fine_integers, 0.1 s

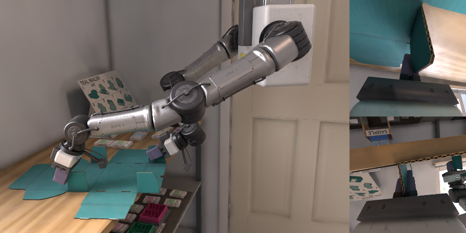R 477 95 39, 87 -17 -47, 19 98 0, 3. L 764 269 47, 42 -8 -90, 19 98 0, 0. Base. Camera 518 1241 483, -11 -96 -26, -99 12 -2
47680,9458,3854,1968,20528,-1195,268,76426,26939,4660,2628,26890,-540,0,0,0,0

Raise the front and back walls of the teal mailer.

47707,9458,3872,1971,20529,-1199,29,76311,27020,4660,2626,26892,-545,0,-5,2,0
